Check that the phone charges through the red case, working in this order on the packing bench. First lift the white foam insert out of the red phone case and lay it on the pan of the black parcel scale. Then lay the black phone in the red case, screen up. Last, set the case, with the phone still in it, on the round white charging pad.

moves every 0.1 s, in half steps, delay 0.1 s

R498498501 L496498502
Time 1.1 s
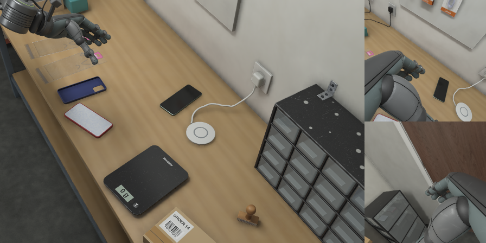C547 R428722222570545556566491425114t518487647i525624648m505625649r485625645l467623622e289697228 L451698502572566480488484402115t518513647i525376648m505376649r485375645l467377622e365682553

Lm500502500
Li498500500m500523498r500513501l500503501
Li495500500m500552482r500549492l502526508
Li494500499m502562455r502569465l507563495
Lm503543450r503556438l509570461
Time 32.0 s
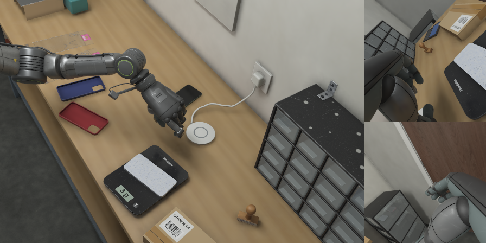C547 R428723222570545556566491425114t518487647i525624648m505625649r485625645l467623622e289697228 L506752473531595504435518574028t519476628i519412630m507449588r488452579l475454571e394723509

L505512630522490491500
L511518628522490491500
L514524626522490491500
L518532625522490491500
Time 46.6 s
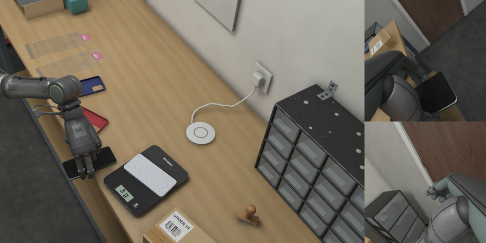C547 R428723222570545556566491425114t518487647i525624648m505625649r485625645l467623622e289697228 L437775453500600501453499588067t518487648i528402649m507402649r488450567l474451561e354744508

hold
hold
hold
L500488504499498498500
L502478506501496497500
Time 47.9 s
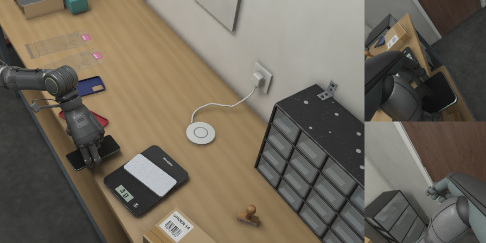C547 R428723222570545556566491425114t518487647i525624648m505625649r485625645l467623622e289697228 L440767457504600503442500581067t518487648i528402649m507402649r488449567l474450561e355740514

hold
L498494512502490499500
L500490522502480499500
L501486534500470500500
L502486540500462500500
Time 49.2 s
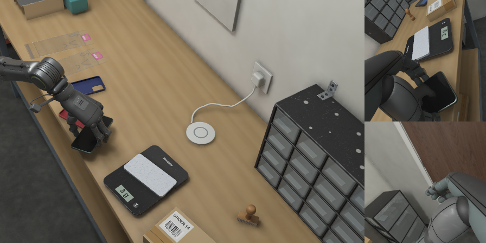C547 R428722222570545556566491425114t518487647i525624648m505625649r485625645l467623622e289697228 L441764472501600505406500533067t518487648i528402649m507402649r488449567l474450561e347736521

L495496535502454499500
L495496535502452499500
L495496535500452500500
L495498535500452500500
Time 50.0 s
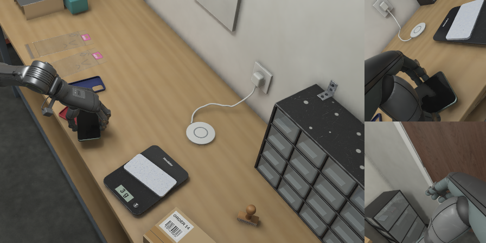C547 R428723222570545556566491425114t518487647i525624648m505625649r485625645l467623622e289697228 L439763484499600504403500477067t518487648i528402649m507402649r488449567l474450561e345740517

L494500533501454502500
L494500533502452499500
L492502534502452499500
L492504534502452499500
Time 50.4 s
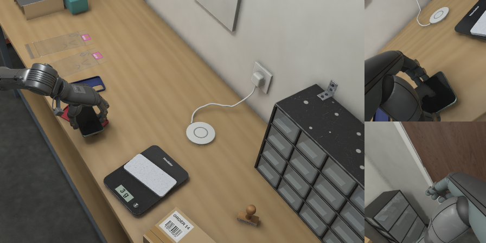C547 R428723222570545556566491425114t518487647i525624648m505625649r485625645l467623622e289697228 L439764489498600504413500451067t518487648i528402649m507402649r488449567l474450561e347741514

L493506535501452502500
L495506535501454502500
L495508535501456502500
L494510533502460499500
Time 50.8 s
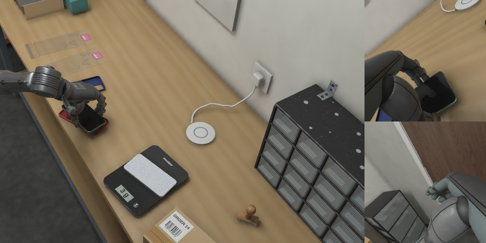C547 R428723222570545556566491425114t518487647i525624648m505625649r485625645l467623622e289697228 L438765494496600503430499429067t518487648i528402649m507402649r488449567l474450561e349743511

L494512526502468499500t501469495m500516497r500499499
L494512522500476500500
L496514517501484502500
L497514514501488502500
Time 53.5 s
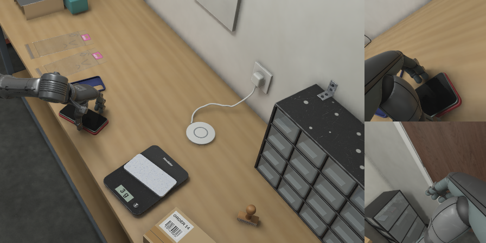C547 R428723222570545556566491425114t518487647i525624648m505625649r485625645l467623622e289697228 L437771500498600502447500415083t518495648i528395649m508394649r488452575l474453568e349745508

hold
hold
L506482504503500497500
L516468506506500493500
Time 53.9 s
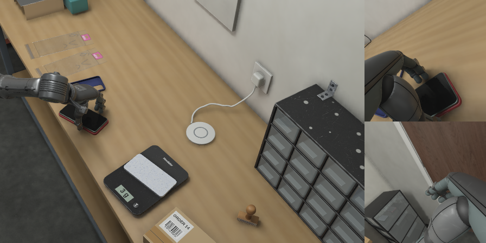C547 R428723222570545556566491425114t518487647i525624648m505625649r485625645l467623622e289697228 L437771500498600502447500415082t518494648i528395649m508394649r488452578l474453570e349745508

L531464511514500487500l501500501
L540472513520500485500
L540486513520500485500
L535496511518500486500
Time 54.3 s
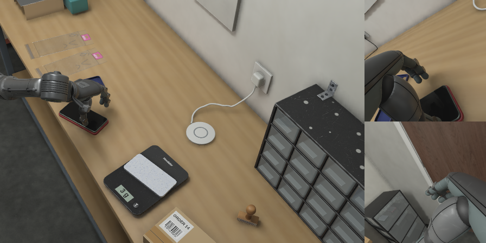C547 R428723222570545556566491425114t518487647i525624648m505625649r485625645l467623622e289697228 L443766502504599510448511415082t518494648i528395649m508394649r488452578l475454571e352745507

L525506509512500488500
L516514506510502492500
L508516508
L502516510
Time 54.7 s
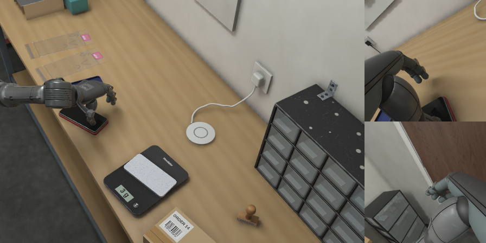C547 R428723222570545556566491425114t518487647i525624648m505625649r485625645l467623622e289697228 L448767503510598517448520417082t517494648i528395649m508394649r488452578l475454571e352748502

L499518513
L500520515t501499500
L499524507502498499500t501498500
L498518494
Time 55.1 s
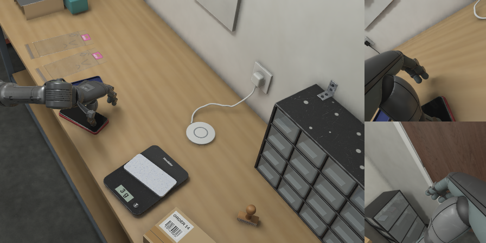C547 R427723222570544556566491425114t518487647i525624648m505625649r485625645l467623622e289697228 L448768504511598517448520417084t517496648i528395649m508394649r488452578l475454571e352747502

L496522484t501497500
L496524480t502498501
L496528484
L496530491t506505501
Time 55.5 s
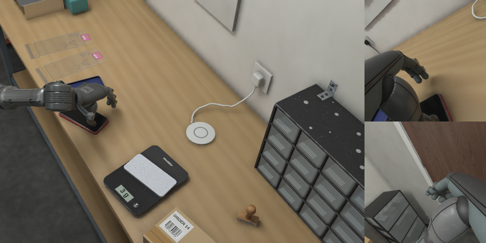C547 R427723222570544556566491425114t518487647i525624648m505625649r485625645l467623622e289697228 L448769501510598516448519417075t513487647i528395649m508394649r488452578l475454571e352749500

L498530496t508509501
R502496506 Lt509512501
L498530501t510515501
Lt511517501
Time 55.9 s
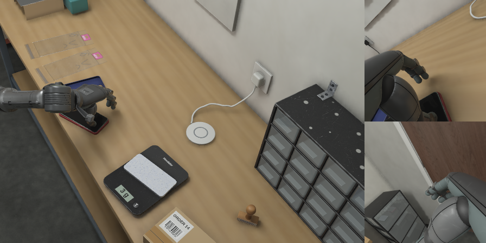C547 R427723222570544556566491425114t518487647i525624648m505625649r485625645l467623622e290697228 L448769500510598516448519417072t513484647i528395649m508394649r488452578l475454571e352749498

Lt512519500
Lt512520500
Lt512521499
Lt511522499
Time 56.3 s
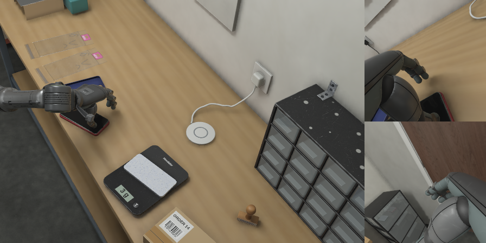C547 R427723222570544556566491425114t518487647i525624648m505625649r485625645l467623622e290697228 L448769500510598516448519417075t517487648i528395649m508394649r488452578l475454571e352749498

R502498504 Lt510522499
Lt508518499
Lt506513499
L496530506t505506499
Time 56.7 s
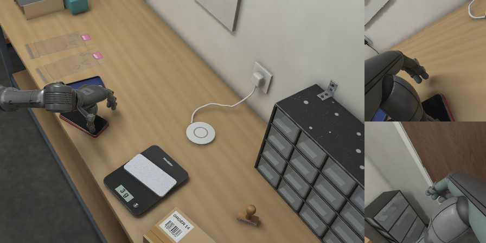C547 R427723222570544556566491425114t518487647i525624648m505625649r485625645l467623622e289697228 L448769499509599515447517417093t522505648i528395649m508394649r488452578l475454571e353749498

Lt504499500
R500496504 Lt503495500
Lt502492501
Lt501490501
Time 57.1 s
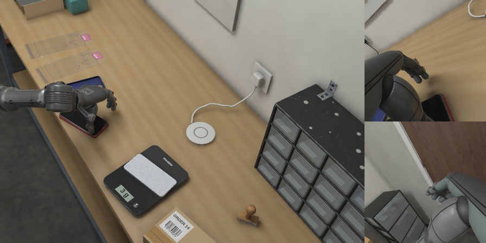C547 R427723222570544556566491425114t518487647i525624648m505625649r485625645l467623622e290697228 L448769499509599514448516416095t522507647i528395649m508394649r488452578l475454571e353749499

Lt501488501
Lt500487501
Lt500485501
Lt500486500
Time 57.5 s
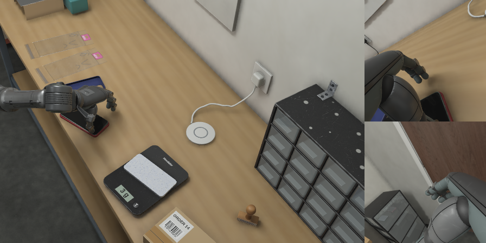C547 R427723222570544556566491425114t518487647i525624648m505625649r485625645l467623622e289697228 L448769499509599514448516416090t520502647i528395649m508394649r488452578l475454571e353749498

Lt500486500
Lt500488500
Lt501491501
hold
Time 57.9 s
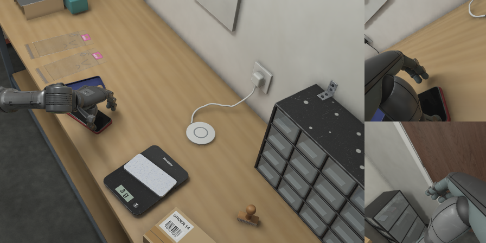C547 R427723222570544556566491425114t518487647i525624648m505625649r485625645l467623622e289697228 L448770499509598515448517416077t519489647i528395649m508394649r488452578l475454571e353749498

Lt500499501
L496518506t500504501
Lt499508501
Lt499511501
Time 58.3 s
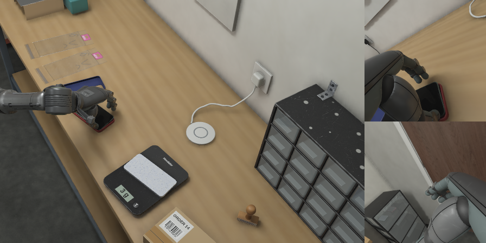C547 R427723222570544556566491425114t518487647i525624648m505625649r485625645l467623622e289697228 L448770500510598516448519417070t519482647i528395649m508394649r488452578l475454571e351750497

Lt499513501
Lt499515501
Lt499517501
Lt499518500
Lt499520499
L493518505502500499500t499521499
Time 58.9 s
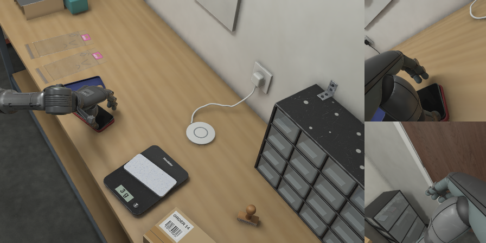C547 R427723222570544556566491425114t518487647i525624648m505625649r485625645l467623622e289697228 L448770500511598516448520417072t518484648i528395649m508394649r488452578l475454571e352750497

L488502512501502497500t499521499
L480484524500506494500t499521498
R500496504 L466476547494512485500
L453470568489518479500
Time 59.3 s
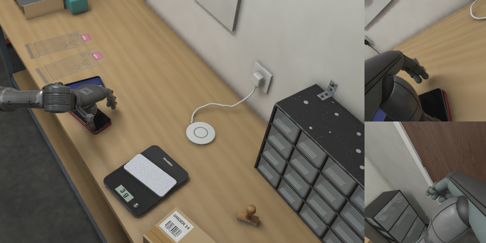C547 R428723222570545556566491425114t518487647i525624648m505625649r485625645l467623622e289697228 L448769501512598516448519417090t518502648i528395649m508394649r488452578l475454571e350749500

L442476583483522475500t500493501
L438486589480524474500t501488501
L443498581481524475500t501488501
L452506566483520481500
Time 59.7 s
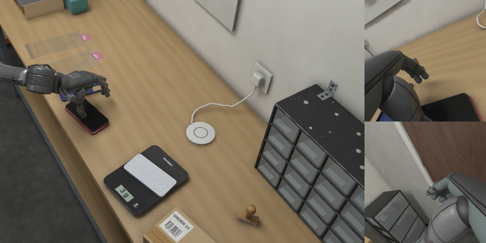C547 R427722222570545556566491425114t518487647i525624648m505625649r485625645l467623622e289697228 L440765513526596506441521422089t518501648i528395649m508394649r488452578l475454571e333734525

L466512547487514486500
L475516532490510491500
L484518520
L491520510
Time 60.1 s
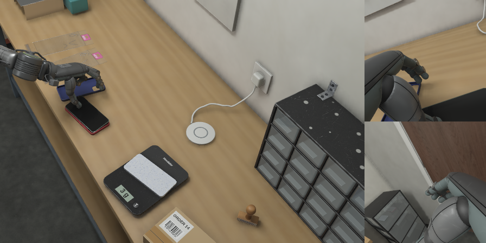C547 R428722222570545556566491425114t518487647i525624648m505625649r485625645l467623622e289697228 L434767522535594496436521426082t519494648i528395649m508394649r488452578l475454571e319717541

L493524505499500498500t497500500
L494528502t495501500
L494532500t494502500
L494536500t493504500
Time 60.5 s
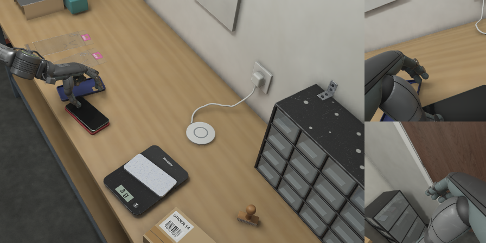C547 R427723222570544556566491425114t518487647i525624648m505625649r485625645l467623622e290697228 L433767522536593492435519427078t522490648i528395649m508394649r488452578l475454571e317715542

Lt492507500
L498534505t491510500
Lt490513500
Lt489516500
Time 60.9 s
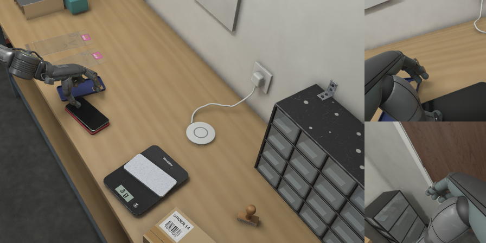C547 R427723222570544556566491425114t518487647i525624648m505625649r485625645l467623622e290697228 L432768521535593491434518427073t523485647i528395649m508394649r488452578l475454571e317715542

Lt488518500
Lt487519500
L501534508t486521499
Lt486523498
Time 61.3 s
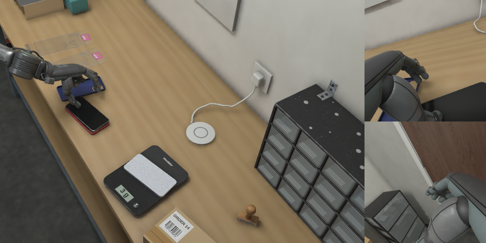C547 R427723222570544556566491425114t518487647i525624648m505625649r485625645l467623622e289697228 L432768521535593491434517427073t522485648i528395649m508394649r488452578l475454571e317714542

Lt485524497
L497528508t485526497
L496516506t485527496
L493504503t484528495
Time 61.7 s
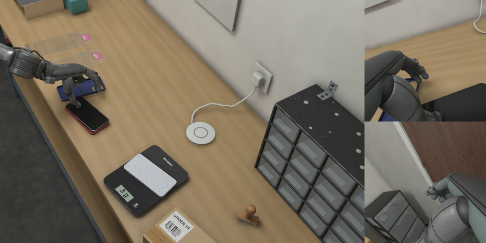C547 R427723222570544556566491425114t518487647i525624648m505625649r485625645l467623622e290697228 L432767521535593490434517427074t521486649i528395649m508394649r488452578l475454571e318714542

L492492501t485527493i500497500m500498500
L498486490509500501500t488521493i500493500m500494500
L507482471509502507500t495510496
L521484448512504519500t508492503
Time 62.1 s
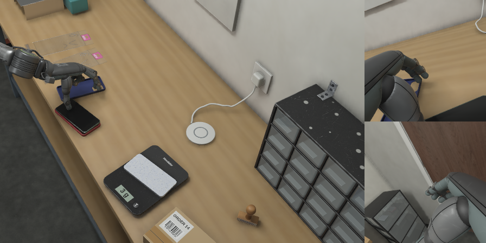C547 R428722223570545556566491425114t518487647i525624648m505625649r485625645l467623622e290697228 L432766521534594492435518427108t506517643i528391649m508392649r488452578l475454571e318714543

L532492426512504529500t512483506
L540504414513506536500t510484505
L543516410512506538500t505491502
L536524422510506533500
